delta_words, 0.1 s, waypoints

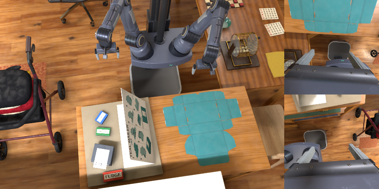R -179 1426 868, 0 100 0, -99 0 -11, 110. L 407 1488 807, 0 100 0, -99 0 -11, 110. Base. Camera 2575, 2 92 40, 100 -2 0

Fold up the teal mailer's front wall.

R right 1 up 1 tipaway 0 L right 1 tipaway 0 B500525504
